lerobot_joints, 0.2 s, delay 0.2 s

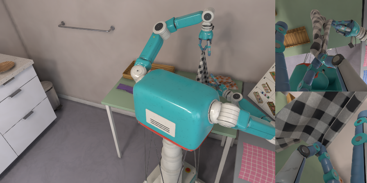R joints 38 49 -53 115 128 -11 20, 429 -26 178, 28 96 -2, 96 -28 0, 0, tips 0 -7 125, 80 0 120, 0 0 125, -76 0 122. L joints 123 35 -69 72 121 -109 -149, 409 39 444, -1 0 -100, 75 -66 0, 0, tips 0 1 122, 75 0 122, 0 -7 123, -75 0 122. Torso joints 425. Base. Camera -735 -468 1095, 55 55 -62, 65 -75 -9
{"right_j1.pos": 38.4, "right_j2.pos": 48.7, "right_j3.pos": -53.3, "right_j4.pos": 115.0, "right_j5.pos": 127.5, "right_j6.pos": -10.7, "right_j7.pos": 20.3, "right_grip.pos": 0, "right_thumb_x.pos": 0.0, "right_thumb_y.pos": -7.0, "right_thumb_z.pos": 125.3, "right_index_x.pos": 80.4, "right_index_y.pos": 0.0, "right_index_z.pos": 120.4, "right_middle_x.pos": 0.0, "right_middle_y.pos": -0.3, "right_middle_z.pos": 125.3, "right_ring_x.pos": -75.6, "right_ring_y.pos": 0.0, "right_ring_z.pos": 122.1, "left_j1.pos": 122.8, "left_j2.pos": 34.6, "left_j3.pos": -69.4, "left_j4.pos": 72.2, "left_j5.pos": 120.9, "left_j6.pos": -108.8, "left_j7.pos": -149.3, "left_grip.pos": 0, "left_thumb_x.pos": 0.0, "left_thumb_y.pos": 1.4, "left_thumb_z.pos": 121.9, "left_index_x.pos": 75.2, "left_index_y.pos": 0.0, "left_index_z.pos": 121.7, "left_middle_x.pos": 0.0, "left_middle_y.pos": -6.7, "left_middle_z.pos": 123.2, "left_ring_x.pos": -75.0, "left_ring_y.pos": 0.0, "left_ring_z.pos": 122.3, "t1.pos": 425.2, "forward.pos": 0.0, "left.pos": 0.0, "turn_left.pos": 0.0}

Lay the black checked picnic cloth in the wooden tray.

{"right_j1.pos": 46.6, "right_j2.pos": 53.8, "right_j3.pos": -58.0, "right_j4.pos": 113.7, "right_j5.pos": 131.7, "right_j6.pos": -14.4, "right_j7.pos": 21.9, "right_grip.pos": 0, "right_thumb_x.pos": 0.0, "right_thumb_y.pos": 30.0, "right_thumb_z.pos": 91.2, "right_index_x.pos": 85.1, "right_index_y.pos": 0.0, "right_index_z.pos": 117.5, "right_middle_x.pos": 0.0, "right_middle_y.pos": -47.3, "right_middle_z.pos": 71.3, "right_ring_x.pos": -75.6, "right_ring_y.pos": 0.0, "right_ring_z.pos": 121.8, "left_j1.pos": 122.2, "left_j2.pos": 35.8, "left_j3.pos": -69.7, "left_j4.pos": 73.5, "left_j5.pos": 121.0, "left_j6.pos": -108.4, "left_j7.pos": -147.1, "left_grip.pos": 0, "left_thumb_x.pos": 0.0, "left_thumb_y.pos": -28.2, "left_thumb_z.pos": 93.6, "left_index_x.pos": 75.4, "left_index_y.pos": 0.0, "left_index_z.pos": 121.7, "left_middle_x.pos": 0.0, "left_middle_y.pos": 33.9, "left_middle_z.pos": 78.0, "left_ring_x.pos": -74.9, "left_ring_y.pos": 0.0, "left_ring_z.pos": 122.3, "t1.pos": 425.9, "forward.pos": 0.0, "left.pos": 0.0, "turn_left.pos": 0.0}
